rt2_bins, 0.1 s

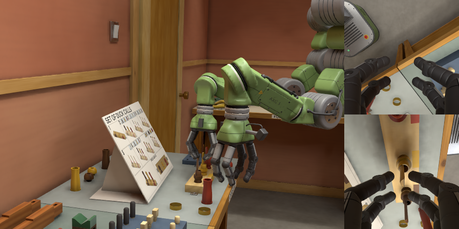R 486 19 920, 2 15 -99, -100 8 0, 21, tips 19 -18 146, 18 18 146, -18 18 146, -18 -18 147. L 320 440 982, 0 0 -100, 57 82 0, 36, tips 18 26 146, 18 -26 147, -18 -26 147, -18 26 147. Base. Camera 205 1490 1301, 26 -95 -15, -96 -26 3

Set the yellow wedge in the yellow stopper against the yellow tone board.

0 128 128 137 128 128 128 213 128 128 128 128 128 128 128 128 128 128 128 128 128 128 128 128 128 128 183 128 128 128 128 128 128 128 128 128 128 128 128 128 128 128
